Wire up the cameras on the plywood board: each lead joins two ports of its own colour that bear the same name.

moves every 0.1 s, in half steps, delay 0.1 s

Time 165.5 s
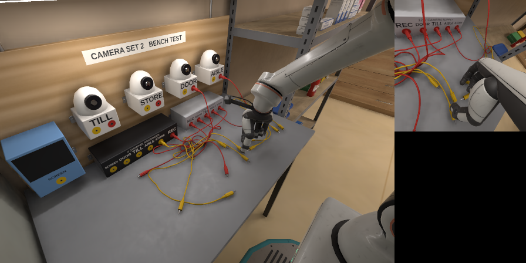C539 R546630391488597478524524594041t521524670i521610672m509562605r486557594l470556585e591494304

R500470500i500500499
R501468498i500497499
R500468500
R500470500
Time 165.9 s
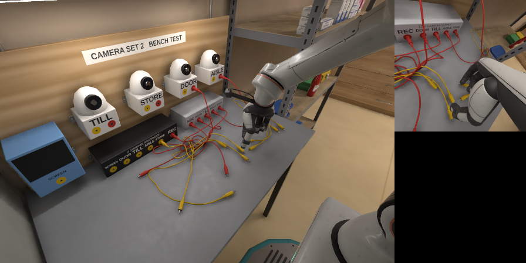C539 R546624391488597478525524594041t521524670i521610671m509562605r486557594l470556585e593493301

R500482500
hold
hold
hold
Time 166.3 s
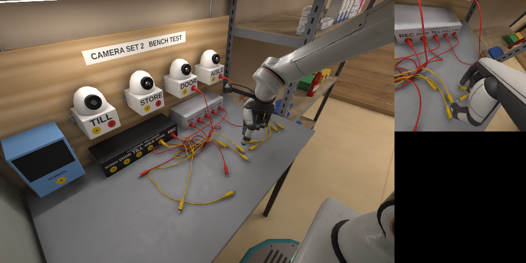C539 R546621391488597478525524594041t521524670i521610671m509562605r486557594l470556585e594493299

hold
hold
hold
R513480506503494503500t500504493i501494490
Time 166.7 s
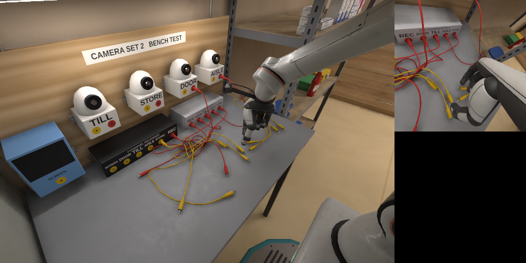C539 R546621391488597478525524594041t521524670i521610671m509562605r486557594l470556585e594493299

R525466510505486507500t502511485i502489485
R533474514507478511500t502511486i502489488
R531494515510474513500t502509492i502490495
R527502514510476513500t501506498
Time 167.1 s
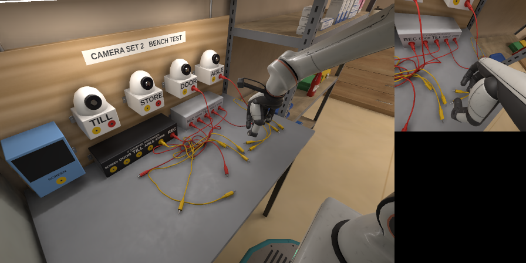C539 R551616393486597480511521597022t523536655i524597657m509562605r486557594l470556585e598492295

R524504512508480512500t501504500i501495500
R518504507507482511500t501503500
R515504507505484509500t500500499i500499499r500500499
R513504506505486507500t501507497i501493497m500500497r500500497l500500497
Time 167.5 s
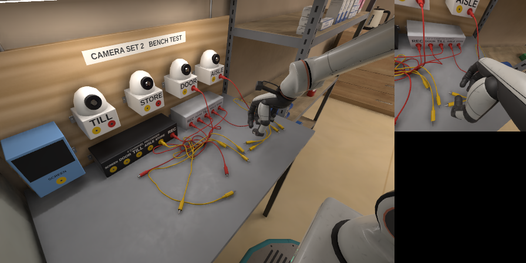C539 R555617396480597483494516599014t524541655i525591656m509562605r486557594l470556585e600492293

R513506506504488508500t500502500i499500500m500500501r499500500l500500499
R512506505504488508500t500503499i500496499m500500499r500500499l500500499
R513504506504486508500t499498502i499503502m500500502r500500501l500500502
R513504506504486508500r500500501l500500501
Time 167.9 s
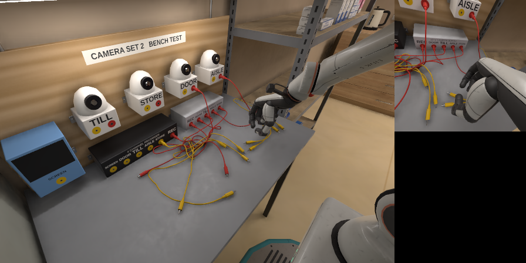C539 R558619397477596484483513598009t525545653i525588655m509561604r486557593l470556583e600492295

R512504507504484511500t500498501
R515508507504482511500
R516510508503480513500
R520516511503476515500
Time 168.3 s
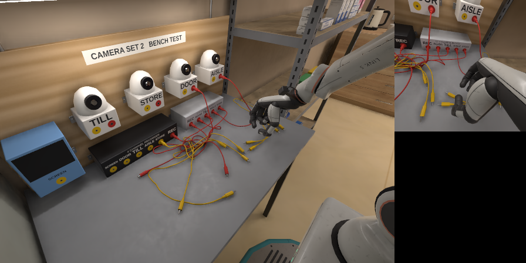C539 R561620399472594483470508595012t524542654i524591657m509561606r486557594l470556584e600493300

R521522512503474518500
R518534512502474517500
R511544509501478514500
R505532504500486510500
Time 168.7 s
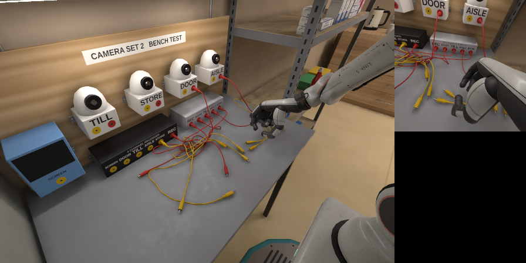C539 R564626402464591478452502587012t524542654i524591657m509561606r486557594l470556585e602496314

hold
R501498498
hold
R498502499
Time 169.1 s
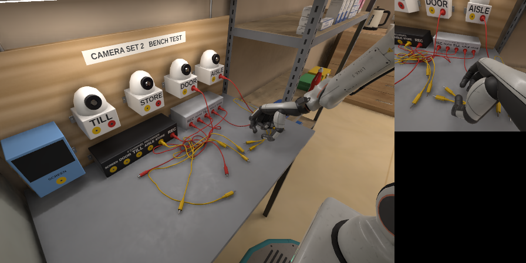C539 R564629402462590477448500585012t524542654i524591657m509561606r486557594l470556585e604498321

R487516494
R475530490501502498500
R481532492
R494524495
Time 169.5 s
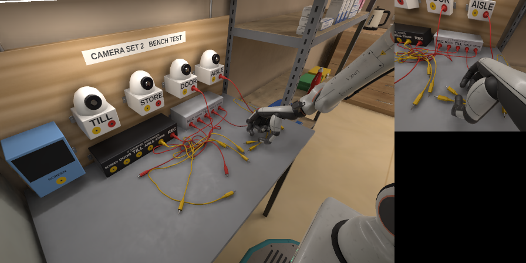C539 R561633401463590477449501586012t524542654i524591657m509561606r486557594l470556585e603499323

R500518497
R498514499
R490508497
R481506495
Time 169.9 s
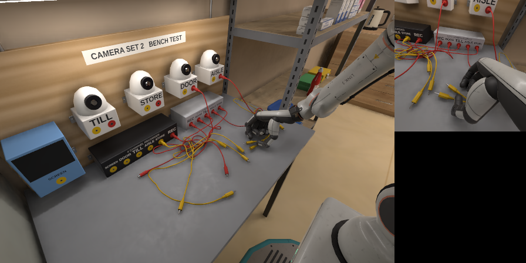C539 R561637401463590477449500586013t525542654i524591657m509561606r486557594l470556585e603500326

R472506493
R474506491t500500502
R485506490
R496506489
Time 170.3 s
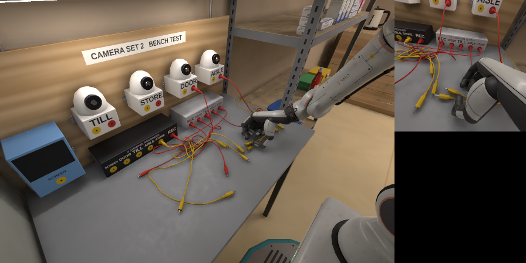C539 R556637400463590477449501586012t524543653i525590657m509561606r486557594l470556585e601500325

R500506490t501499503
hold
Rt501496504
hold
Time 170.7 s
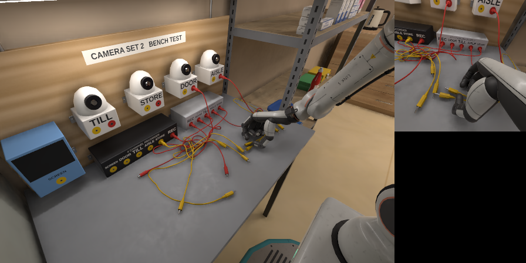C539 R556637399463590478449500586009t524546653i524591657m509561606r486557594l470556585e601500325

Rt501495504
Rt501494504i500501500
R499506492t500487503i499506499
R502506488t499485503
